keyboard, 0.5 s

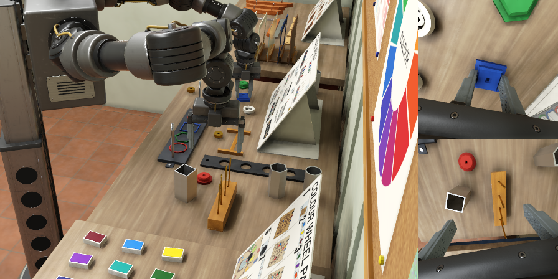R 27 677 1086, 0 100 0, 99 0 -12, 110. L 144 839 1709, 0 100 0, 100 0 3, 36. Base. Camera 860, 1 52 85, 100 -2 0

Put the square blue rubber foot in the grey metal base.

L> a12 r39 s46 e2 x35
